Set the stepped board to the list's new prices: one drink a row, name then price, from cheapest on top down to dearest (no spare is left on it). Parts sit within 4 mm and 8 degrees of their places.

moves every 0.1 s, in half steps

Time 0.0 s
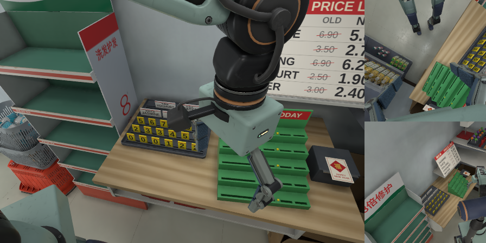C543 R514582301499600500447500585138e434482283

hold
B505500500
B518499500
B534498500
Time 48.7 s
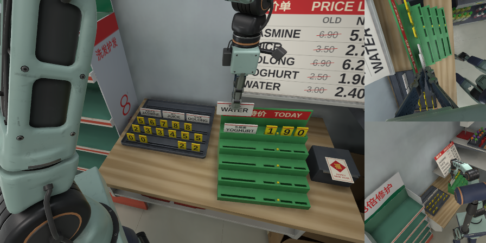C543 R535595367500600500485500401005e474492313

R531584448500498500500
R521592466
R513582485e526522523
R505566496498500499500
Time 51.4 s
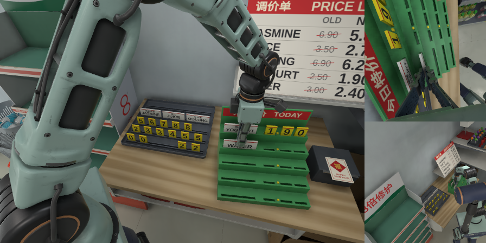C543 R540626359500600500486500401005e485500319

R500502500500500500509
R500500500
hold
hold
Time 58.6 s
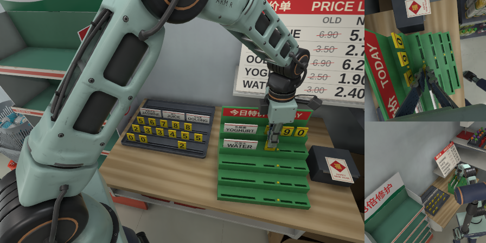C543 R565624356512599498487500401005e493506321

R500510500
R500508500
hold
R500500500
hold
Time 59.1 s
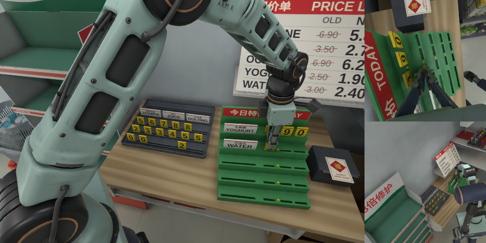C543 R565626356512599498487500401005e493507321

hold
R500500500500502500510
R500500500500502500509
hold
hold
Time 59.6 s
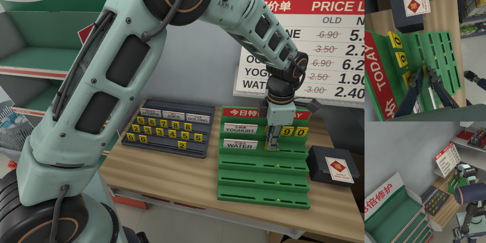C543 R565626356512599498486500401015e493507321

hold
hold
R500486500
R497472501
R482452502
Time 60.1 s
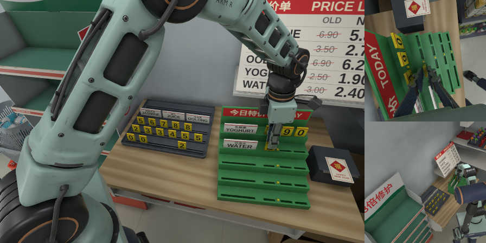C543 R565623356512599498486500401015e492506320

R464440502
R436446504501502503500
R413466506
R399488508499504504500
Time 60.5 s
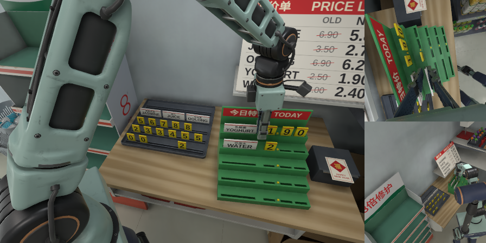C543 R551612357511599499485501401015e481496316

R396504510501504506511
R394516516501504506500
R396520523501504506500
R400524533499502504500
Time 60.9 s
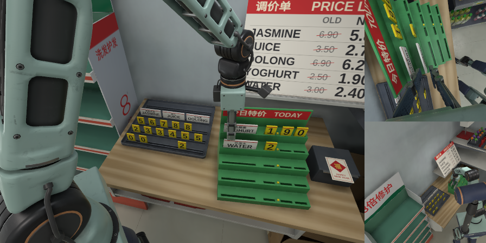C543 R528615360508600499482501402026e471491314

R405528539499502504500e469500520
R408534548501504506500e475506529
R412536556501504506500e483510535
R419536561501504506500e489516541
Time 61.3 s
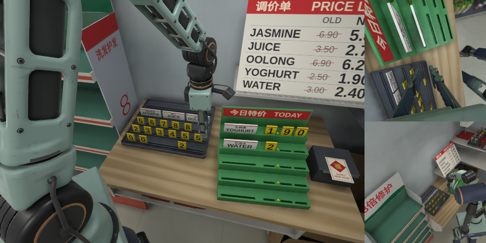C543 R508622370505600499479500402026e465492320

R423538566501504506500e488520545
R426540568501504506500
R428542569
R432542567502502504500
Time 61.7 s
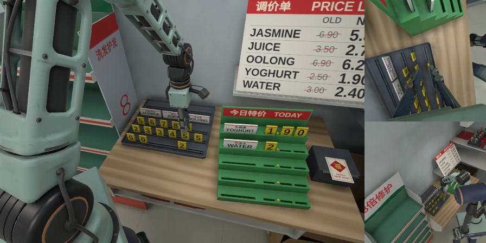C543 R492630385503600499477500403026e462497331

R436544565502502504500
R449544552502502504500
R462540537502502504500
R479528520
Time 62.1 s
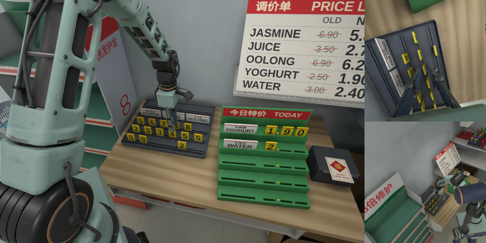C543 R481640396500600499475499403026e461504341

R490516510
R498508503
R500504500
R501502498
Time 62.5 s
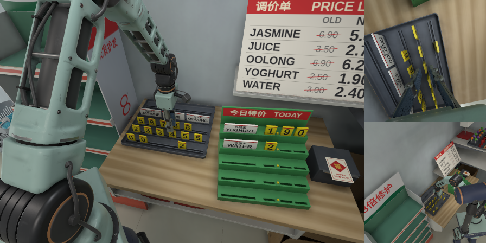C543 R479642398500600500475500403026e461506343

R501502498
R500502500
hold
hold
hold
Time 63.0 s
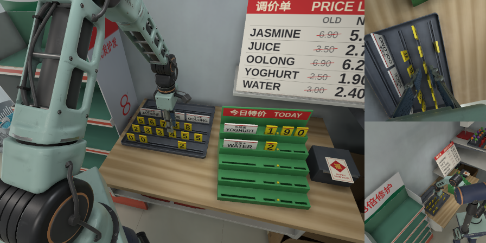C543 R479643398500600500475500403026e461506343

R500508500
R500518500
R500530500
R499534502500498500500
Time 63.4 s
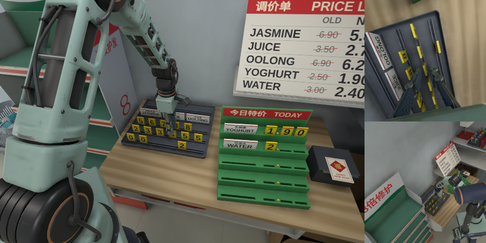C543 R479646398500600500475500403026e462508345

R500526500
R500514500500498500474
R500508500
hold
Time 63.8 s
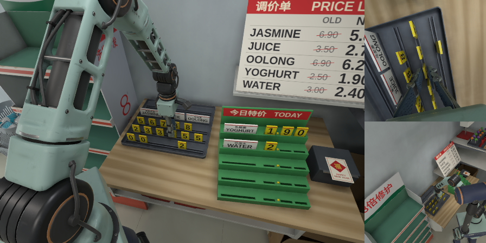C543 R479651398500600500476500403014e463511347

R499502502
hold
hold
R500488500
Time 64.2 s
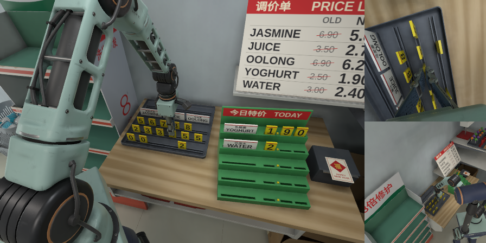C543 R479650398500600500476499403005e463511347

R501470498e487480486
R506444492
R514424483
R528416466
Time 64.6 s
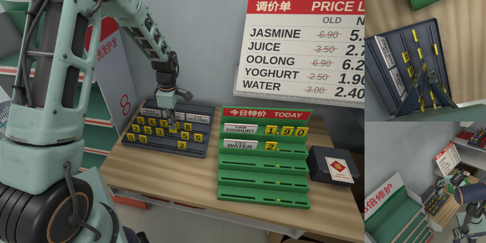C543 R481637395500600500476500403005e460504341

R543420449498498499500
R554432436
R562444428498498499500
R567452425
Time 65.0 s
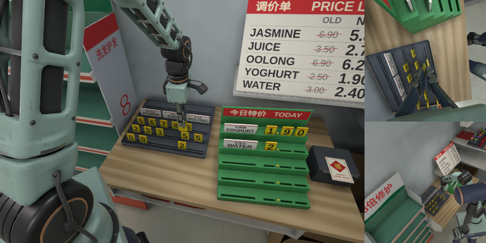C543 R493623381501600501478501403005e462494325

R568458423497498501500
R571462425499496502500
R576464429498496499500
R582468435
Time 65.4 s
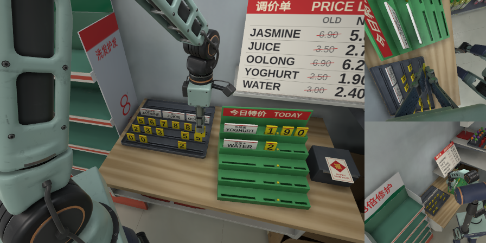C543 R509614365500600500480500402005e465489313

R587472438498498499500e515498479
R595478444e522504489
R597482451498496499500
R602488459
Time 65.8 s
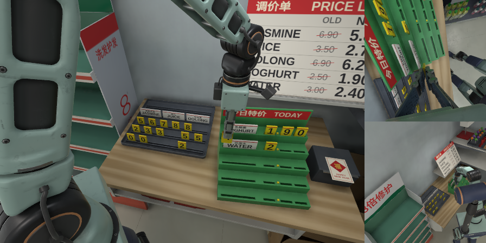C543 R530609353500600500482500402005e470489310

R604494465498498499500
R607498472500498500500
R608502478501498498500
R609506483501498498500
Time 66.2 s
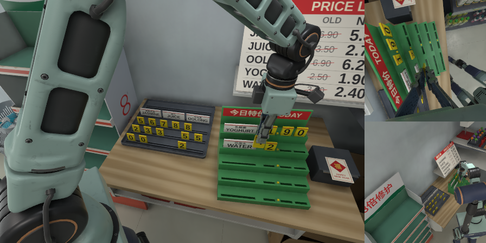C543 R554609347499600500484500401005e483496311

R608512488499496497500
R601524502
R592534515501498498500
R566540528
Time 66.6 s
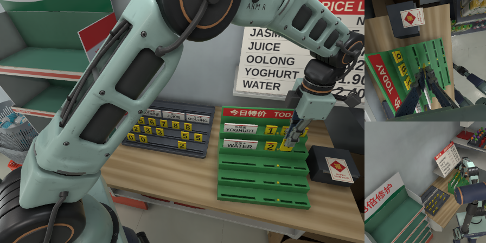C543 R575615349499600500486500401005e499509315

R539542535
R518528530
R505514521
R500506510501498498500
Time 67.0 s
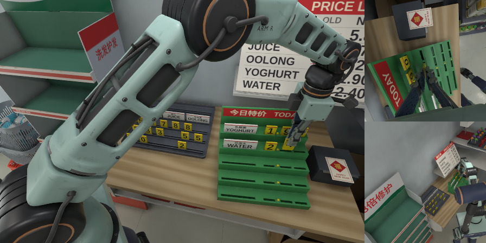C543 R578620354500600500486500401005e505517319

R499506504
hold
R500502500
hold
hold
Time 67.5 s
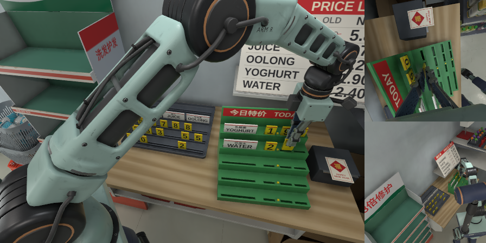C543 R578621354500600500487500401005e505518319

R500504500e496502509
R497508501e496502509
R497510501500502500500
R500510500
